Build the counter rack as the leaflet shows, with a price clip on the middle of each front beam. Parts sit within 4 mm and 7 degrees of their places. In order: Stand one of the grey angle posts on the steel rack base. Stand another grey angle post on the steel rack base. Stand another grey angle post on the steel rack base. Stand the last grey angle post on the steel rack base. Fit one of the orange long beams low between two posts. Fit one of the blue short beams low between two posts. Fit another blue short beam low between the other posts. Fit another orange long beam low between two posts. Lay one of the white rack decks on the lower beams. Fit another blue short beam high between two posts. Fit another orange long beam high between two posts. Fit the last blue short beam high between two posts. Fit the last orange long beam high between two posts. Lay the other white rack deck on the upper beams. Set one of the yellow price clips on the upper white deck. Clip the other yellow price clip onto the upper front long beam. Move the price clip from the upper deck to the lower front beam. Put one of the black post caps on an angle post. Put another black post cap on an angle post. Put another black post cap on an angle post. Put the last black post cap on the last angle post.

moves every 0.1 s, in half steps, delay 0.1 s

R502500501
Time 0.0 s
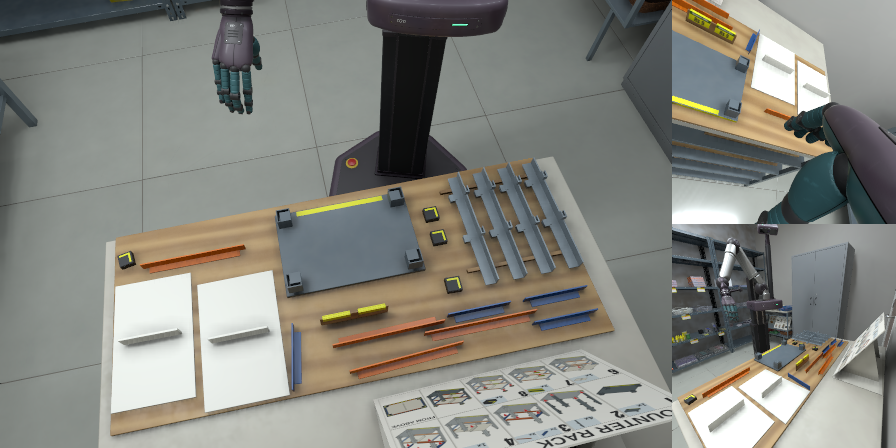C561 R446685429500600500487500401096t515488623i521606624m504606625r487607622l472604602e488566496

hold
Ri501500500r500489501l500498501
Ri502500500m501500500r500458494l502476507
Rm502500500r502437467l506446496
Rm502500500r503449447l507439468
Ri501500500r502476456l505461455
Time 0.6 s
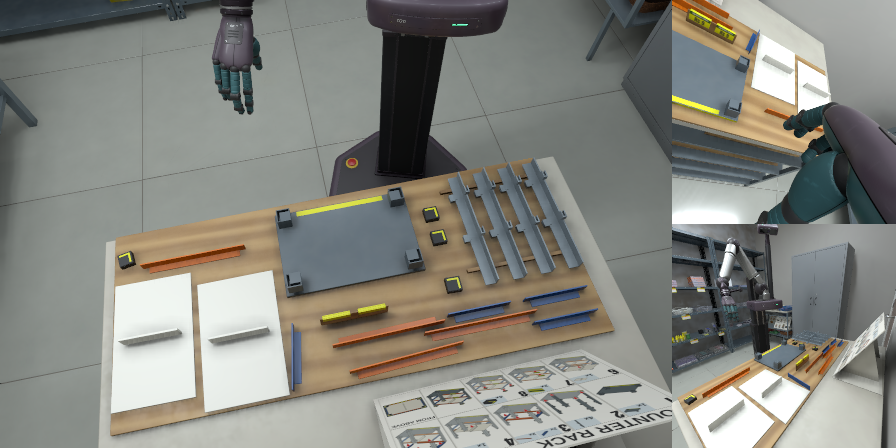C561 R446685429500600500487500401096t515488623i523605624m505606625r488563614l474577609e488566496

Rr501496479l501489465
Rl500501483
Rt500501500i500499500m500499500r500501495
R514502496500492500500t500512501i500485501m500488500r500501496l501500497
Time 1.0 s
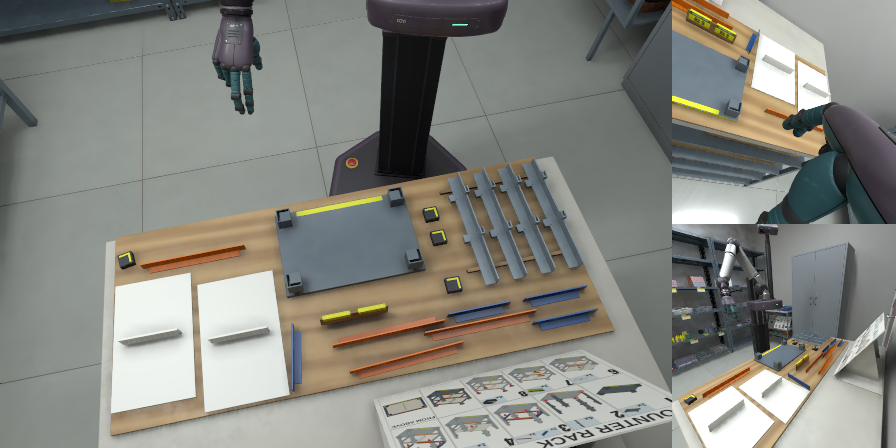C561 R446685429500600500487500401096t515488623i524605624m506606625r490539570l478539562e488566496

R534508488500480500500i500485501
R554514478500466500500t500514501i500487500m500488500
R566518472500458500500t500512500i500489500m500488500
R573520470500456500500t500513500i500488500m500488500
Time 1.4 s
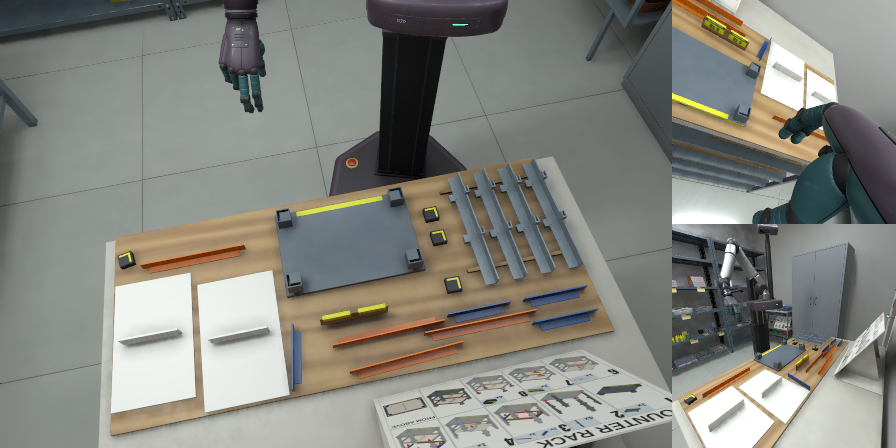C561 R450686428500600500497500400077t515500624i524590625m506594625r490540567l479539560e487567496

R575520470500454500500t500513500i500488500m500488500
R575520470500454500500t500512500i500488500m500488500
R575520470500454500500t500510500i500488500m500488500
R575520470498454499500t500509500i500488500m500488500
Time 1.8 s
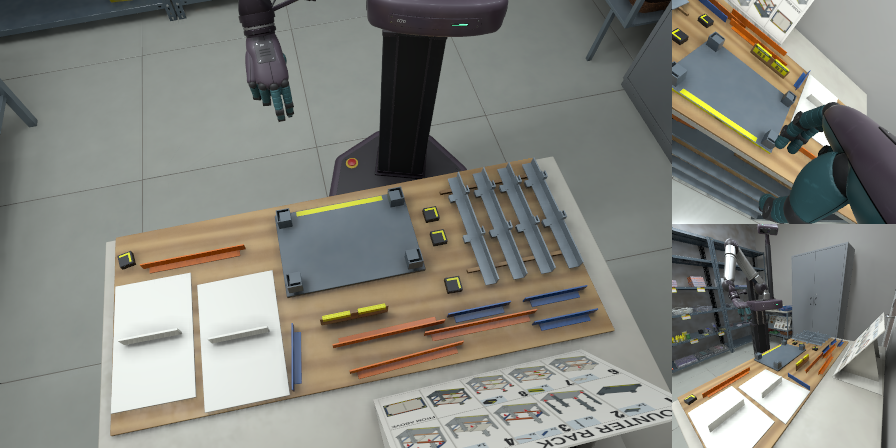C561 R463690422499600500524500403047t515516624i524576625m506579625r490540566l479539560e483569493

R575520470498454499500t500509500i500495500m500488500
R573520470500454500500t500510500i500494500m500495500
R573520470500454500500t500504500i500497500m500495500
R573520470500454500500t500504500
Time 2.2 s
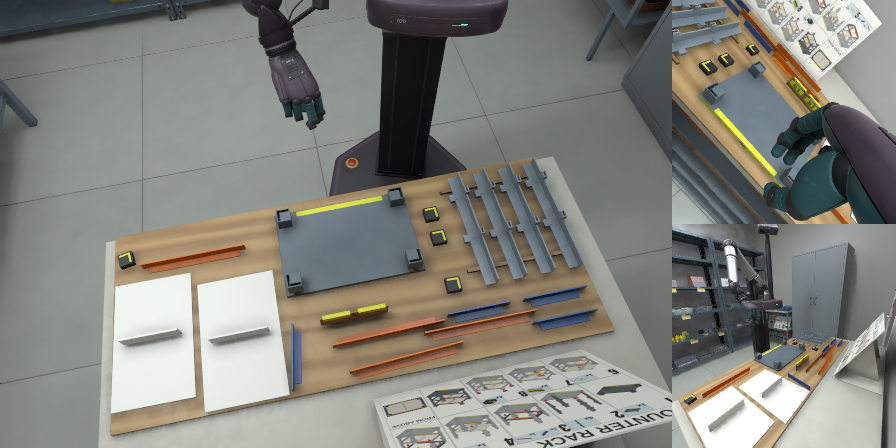C561 R476693417500600500550500414023t515527625i524565626m506565626r490540566l479539560e479572488

R575520470500454500500t500503499i500498499m500496499r500500499l500500499
R575520472500454500500t501511497i499494498m500494498r500500497l500500498
R575520470500454500500t500501500i501500500m500499500r500500499l500500499
R575520470500454500500i500502501m500501501r500500501l500500501
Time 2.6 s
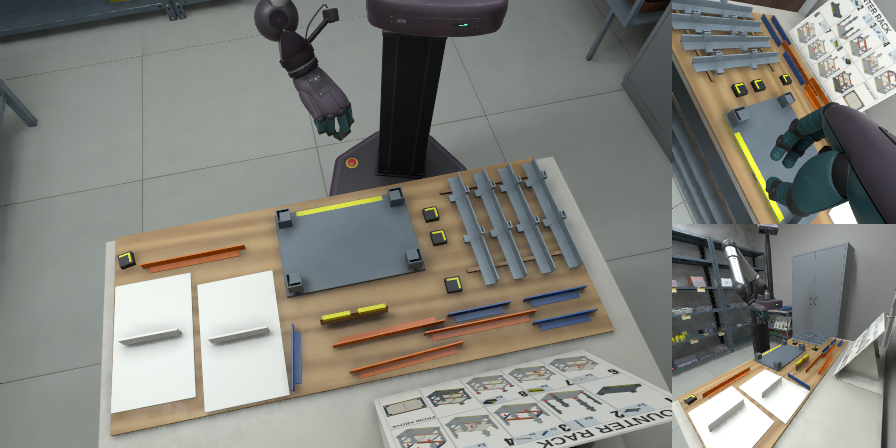C561 R489697411499600500572500431013t515533624i523561625m506561625r490540565l479539559e475575480

R575520470500454500500l500500501
R575520472500454500500r500500501
R573520472500454500500
R573520472499454497500e503524423
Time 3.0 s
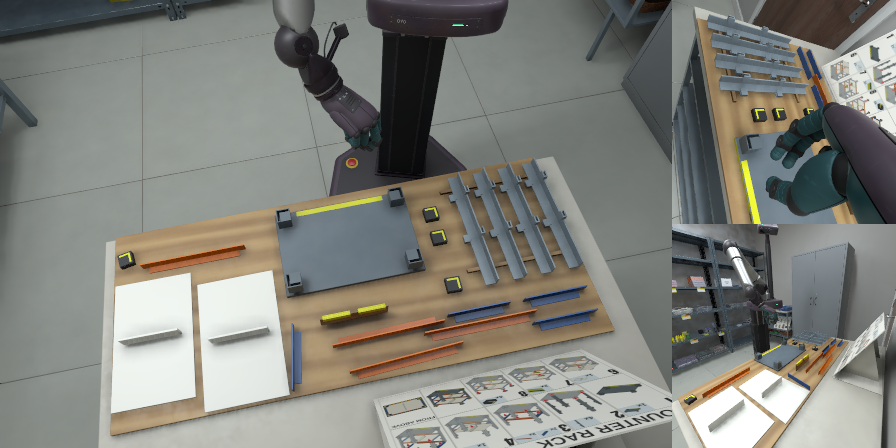C561 R503701405499600500590501457016t515531624i523562626m506562626r490540566l479539560e473580465

R573520472499454497500e508526420
R575520472500454500500e512528420
R575520470500454500500e516530421
R575520470500454500500
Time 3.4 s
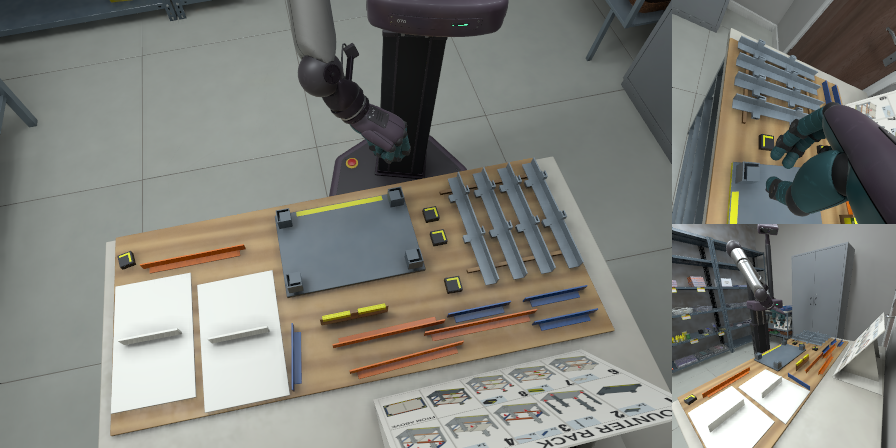C561 R516705400500600500599500484016t515531624i523562626m506562626r490540566l479539560e475585451

R575520472500454500500
R570518475498456499500
R562516479498462499500
R543510485500474500500
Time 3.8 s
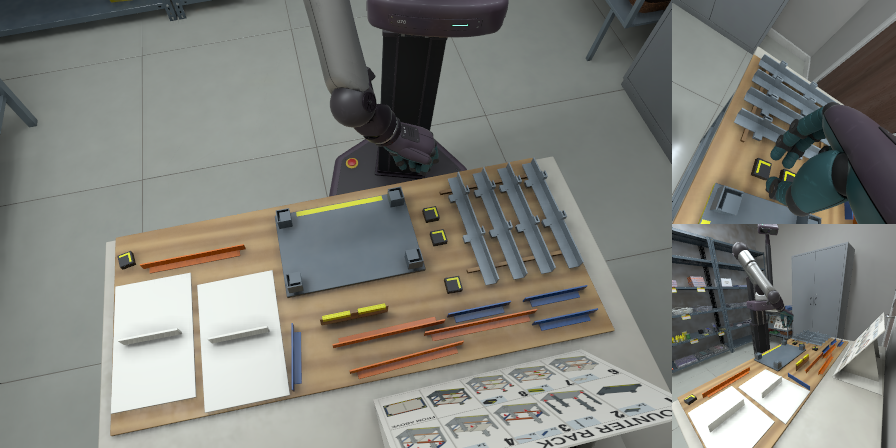C561 R528709395500600500599500511016t515531624i523562626m506562626r490540566l479539560e479591438

R523506493500486500500
hold
hold
hold
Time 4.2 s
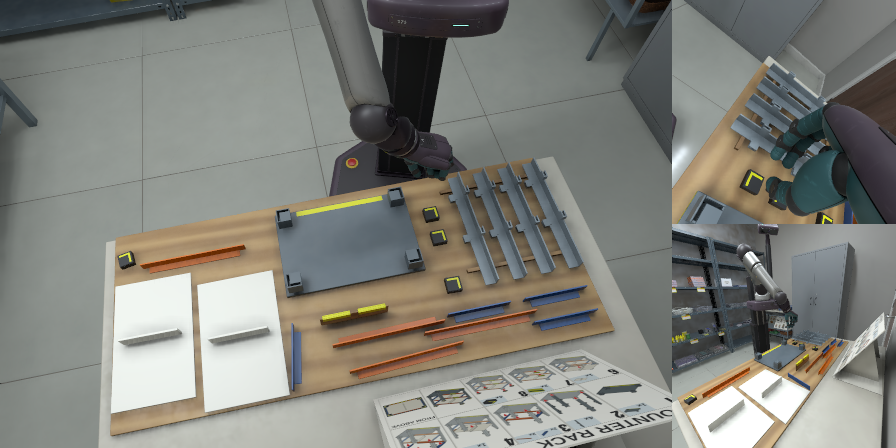C561 R533710393500600500598500520016t515531624i523562626m506562626r490540566l479539560e481592435

hold
hold
R501498503
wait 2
R502500501498500499500
R516510497488500498500
R530524493478500497500
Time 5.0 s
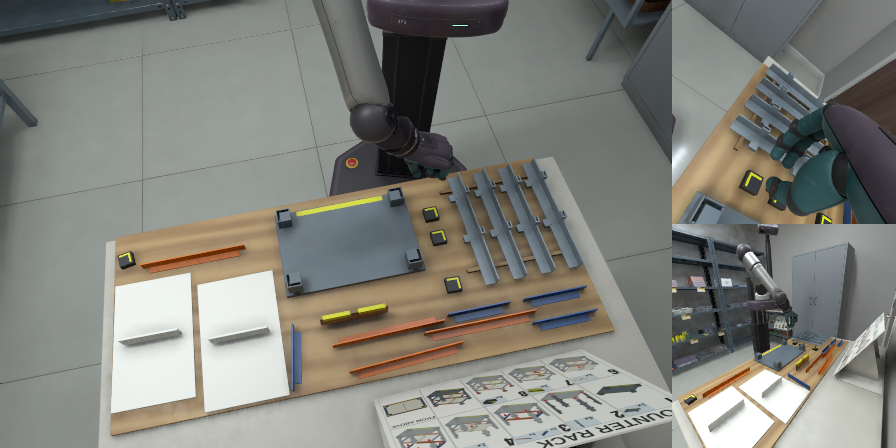C561 R533710393500600499598500520016t515531624i523562626m506562626r490540566l479539560e481592435

R546534488468500494500
R553540486462500494500
R558544484458500492500
R558544484456500492500
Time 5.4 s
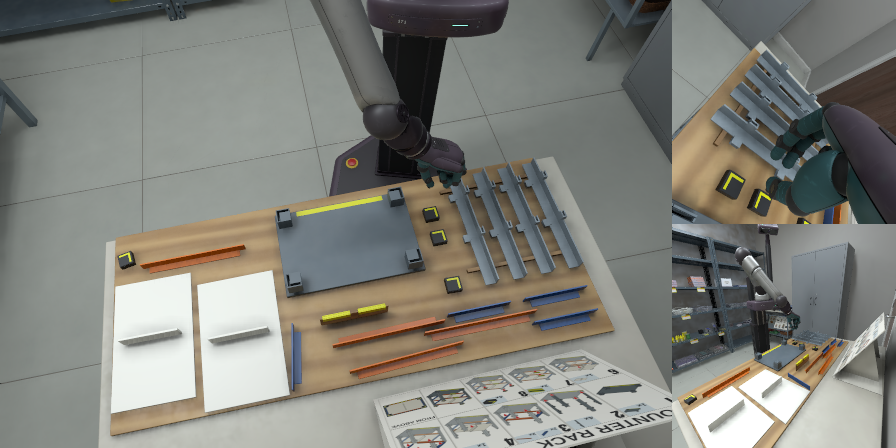C561 R541716390503598481598501520016t515531624i523562626m506562626r490540566l479539560e477597435

R558544484457500490500
R558546484457500490500
R561546482457500490500
R558546484459500490500
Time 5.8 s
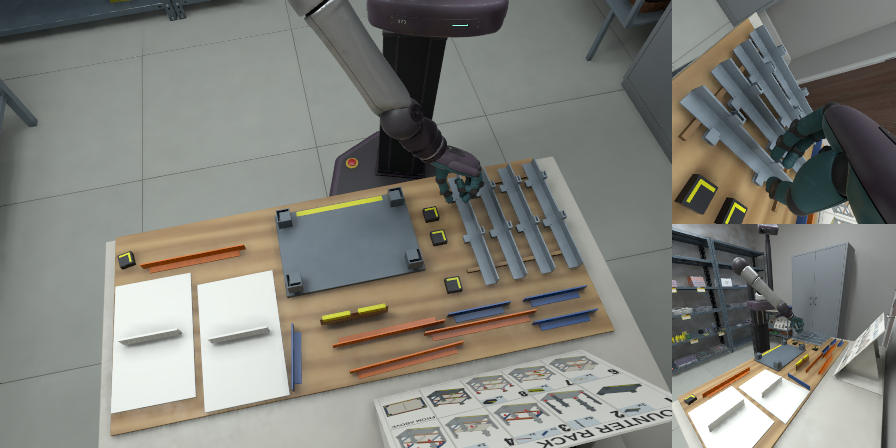C561 R553725385509588454598500520016t515531624i523562626m506562626r490540566l479539560e468616433

R554540484463500492500
R544534487470500494500
R528520492480500496500
hold
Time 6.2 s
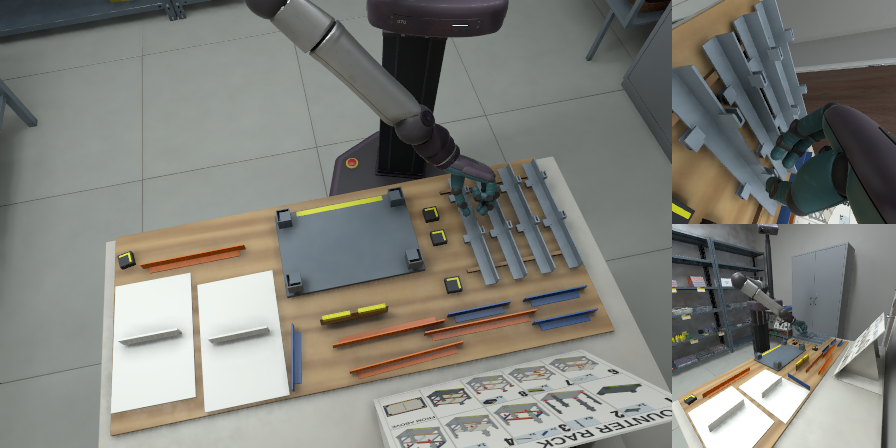C561 R560731382512578439598500520016t515531624i523562626m506562626r490540566l479539560e465631432

hold
hold
R503520503
R508540503
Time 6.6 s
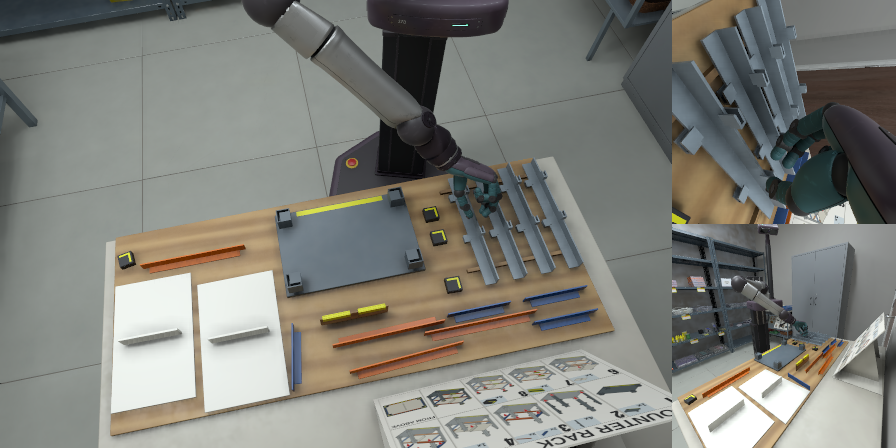C561 R561732381513577437598500520016t515531624i523562626m506562626r490540566l479539560e464637433

R508554503
R505548504
R501532503
hold
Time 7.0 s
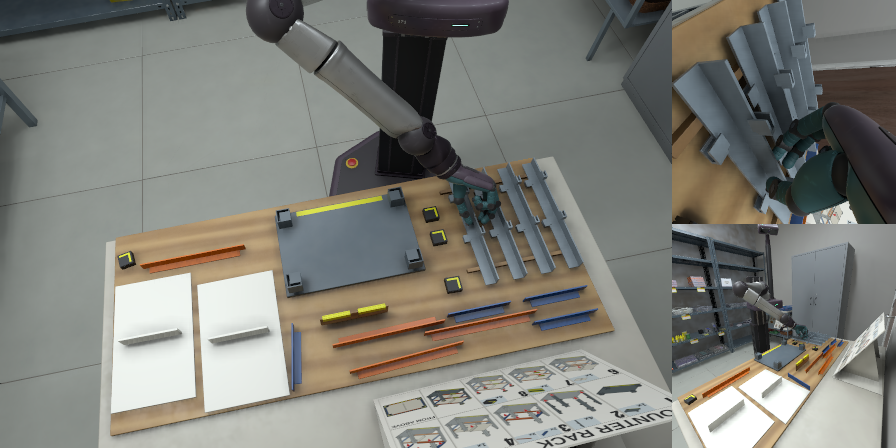C561 R562740381513577437598500520016t515531624i523562626m506562626r490540566l479539560e464645432

R499504502
hold
hold
Rt500505500i500494500m500494500
hold
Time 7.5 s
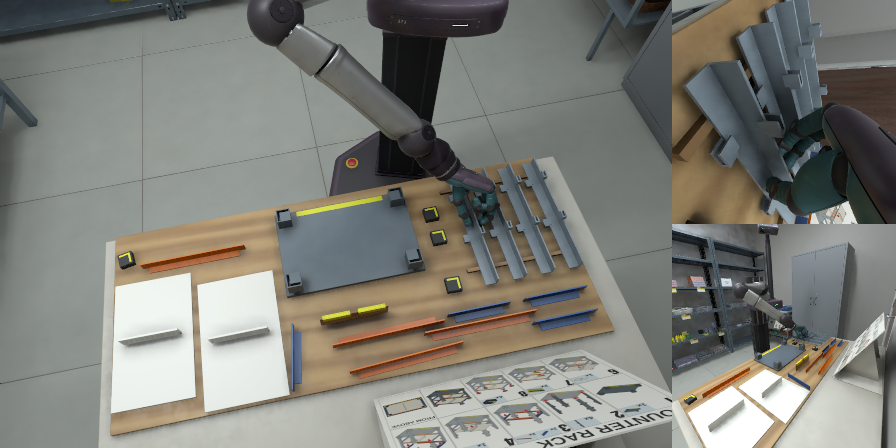C561 R562741381513577437598500520016t515531624i523562626m506562626r490540566l479539560e464646432

Rt500505500i500494500m500494500
Rt500505500i500494500m500494500
Rt500505500i500494500m500494500
Rt500505500m500498499
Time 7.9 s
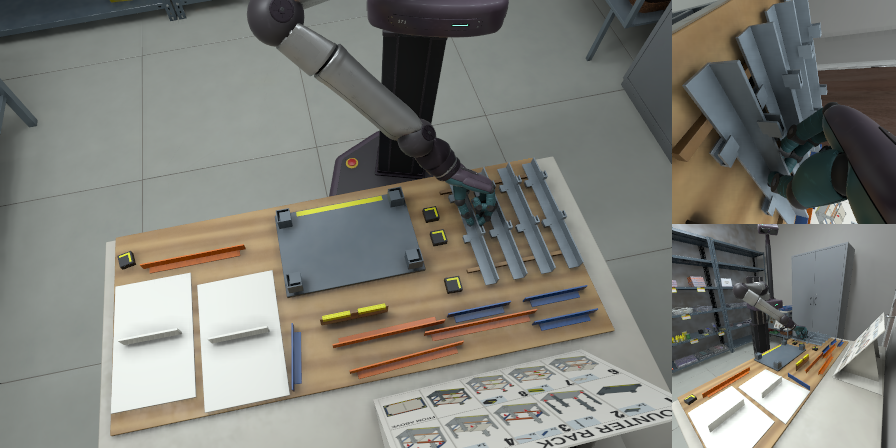C561 R562741381513577437598500520001t515538625i524554626m506554626r490540566l479539560e464646432

R499496502t500503499i500498499m500498499
R500478500t501507497i499496498m500496497r500500498l500500498
R500458500t501508497r500500497l501500497
R499444502t500509497i499494498m500495498r500500497
